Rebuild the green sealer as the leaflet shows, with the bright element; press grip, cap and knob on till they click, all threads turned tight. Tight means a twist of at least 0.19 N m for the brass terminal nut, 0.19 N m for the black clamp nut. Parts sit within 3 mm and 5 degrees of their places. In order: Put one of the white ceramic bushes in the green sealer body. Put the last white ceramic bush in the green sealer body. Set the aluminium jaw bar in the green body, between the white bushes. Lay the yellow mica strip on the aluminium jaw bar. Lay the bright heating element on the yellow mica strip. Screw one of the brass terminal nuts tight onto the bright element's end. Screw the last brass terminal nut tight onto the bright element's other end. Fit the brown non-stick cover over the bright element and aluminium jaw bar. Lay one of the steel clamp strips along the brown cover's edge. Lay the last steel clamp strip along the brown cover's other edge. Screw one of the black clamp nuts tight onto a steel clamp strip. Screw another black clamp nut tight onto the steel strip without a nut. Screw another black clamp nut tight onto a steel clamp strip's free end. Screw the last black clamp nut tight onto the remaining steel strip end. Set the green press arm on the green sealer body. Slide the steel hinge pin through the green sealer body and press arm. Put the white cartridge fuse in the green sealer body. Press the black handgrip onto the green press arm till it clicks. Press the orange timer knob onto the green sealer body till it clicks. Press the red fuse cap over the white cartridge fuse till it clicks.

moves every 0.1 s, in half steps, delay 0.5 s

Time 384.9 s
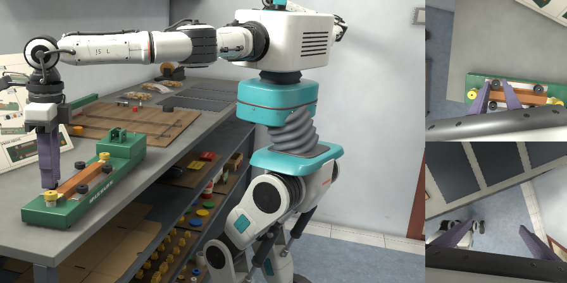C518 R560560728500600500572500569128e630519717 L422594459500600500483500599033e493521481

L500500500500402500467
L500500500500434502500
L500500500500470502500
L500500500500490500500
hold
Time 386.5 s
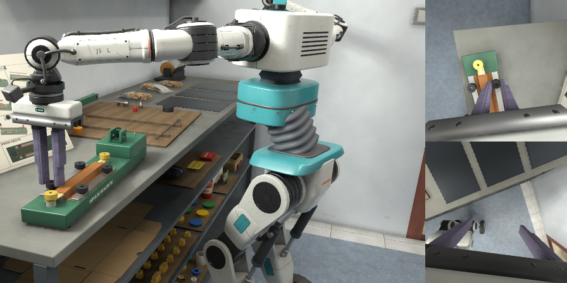C518 R560560728500600500572500569128e630519717 L422594459500600500403500523024e494520481

L496498501500610502500
L496498501500608502500e504508499
L496498503500608502500
L496498503500610502500
L496498503500610502500
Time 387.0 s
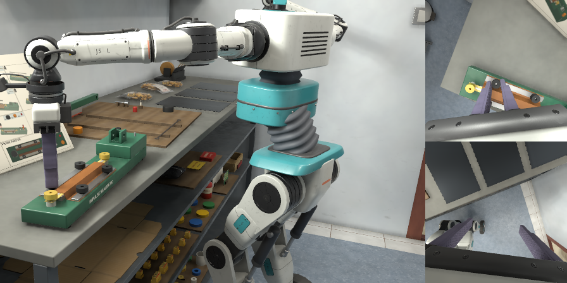C518 R560560728500600500572500569128e630519717 L422594458500600500478500598024e494520481

L498498502500610500500
L498498502500610500500
L498498502502610500500
L498498500502610500500
L498498500500602502500
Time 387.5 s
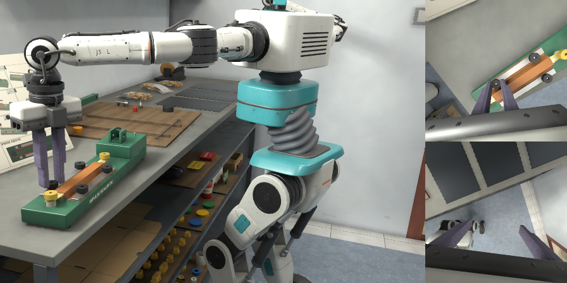C518 R560560728500600500572500569128e629519717 L422594458500600500571500571024e494521481

L498500500500564502500
L500500500500488500500
hold
hold
hold
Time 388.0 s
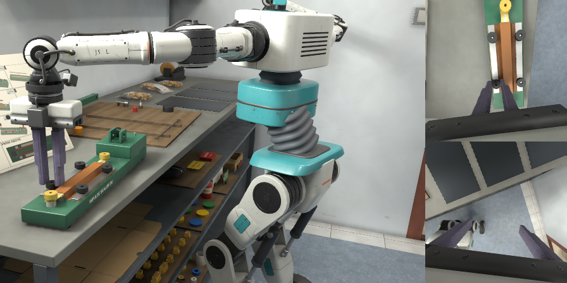C518 R560560728500600500572500569128e629519717 L422594459501600500597499478023e493522481

hold
L500500500500532500500
L500500500500568500500
L500500500500584500500
L500500500502580500500
L500500500500552500500
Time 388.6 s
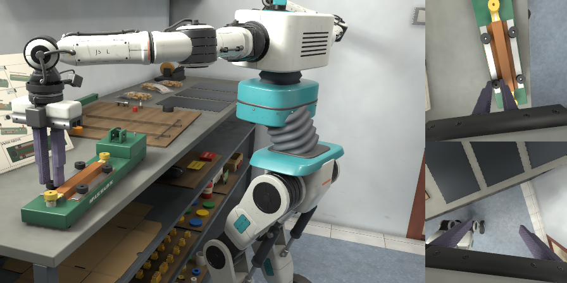C518 R560560728500600500572500569128e629519717 L422594459501600500596500473022e493521481

L500500500500520500500
hold
hold
L500500500500502500510
hold
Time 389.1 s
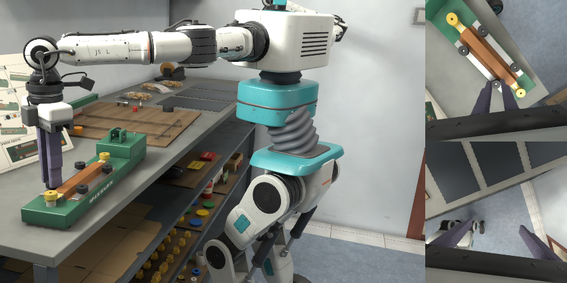C518 R560560728500600500572500569128e629519717 L422594459501600501566500425024e493521481

hold
hold
hold
hold
L500498500
L500482502500496500500
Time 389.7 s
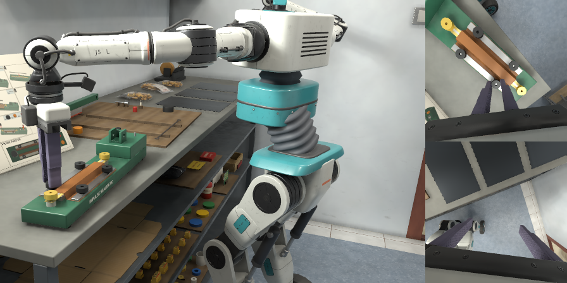C518 R560560728500600500572500569128e629519717 L422594459501600500563500422024e493521481

L504464507500490500500
L515452524500484500500
L525450542500480500500
L533454561500476500500
L540460576502472500500e547498489
L545468583502472498500
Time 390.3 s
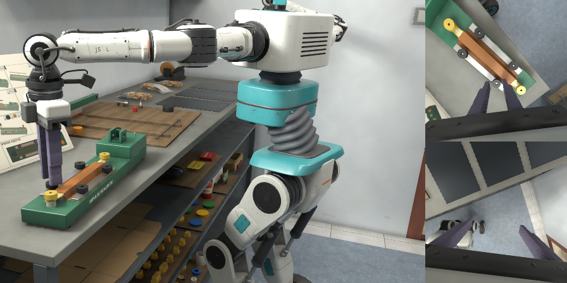C518 R560560728500600500572500569128e629519717 L422591459501600501565500424034e493521481

L548474584502474498500
L548480584502474500500
L548484586502472500500
L546486587504472497500
L546492587504472497500
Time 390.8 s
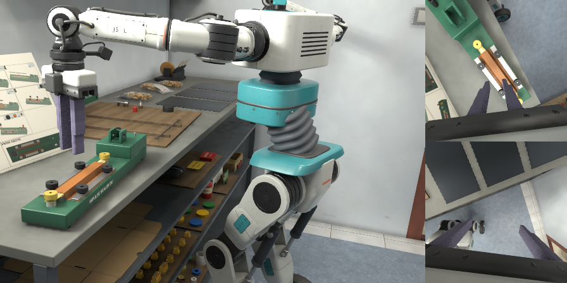C518 R560560728500600500572500569128e629519717 L430579474500600500580500440034e504518479

L543498581502472500500e518504498
L538502568502474500500
L526506548504478497500
L514510528504484497500
L504508511
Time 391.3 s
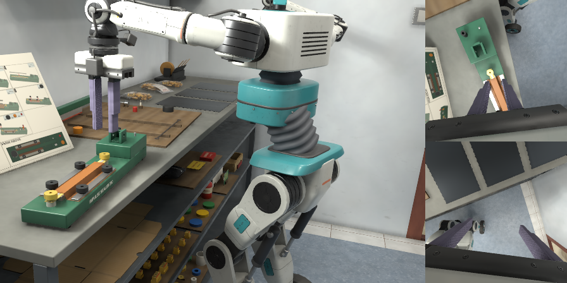C518 R560560728500600500572500569128e629519717 L443574497500600500592500462034e514517477

hold
L500500502500500500500
hold
L500500500
B500500499
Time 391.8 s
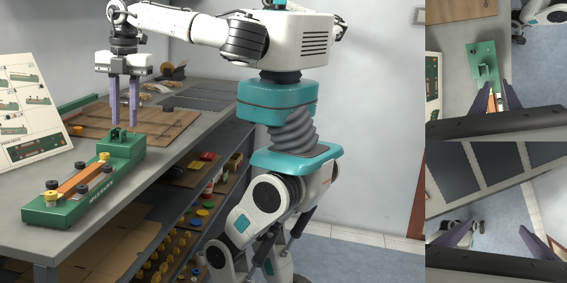C518 R560560728500600500572500569128e630519717 L450575510500600501598500481034e517517477

B500500493
B500500482
B500500469
R502500500 L498500502 B500500457
B500500447
